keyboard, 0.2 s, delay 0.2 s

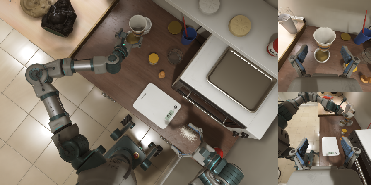R 158 880 -68, -69 42 59, 63 -4 77, 96. L -38 1069 412, 37 47 81, 91 0 -41, 96. Camera 2128, 0 99 11, 100 0 0

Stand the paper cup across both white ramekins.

L> a7 r12 s13
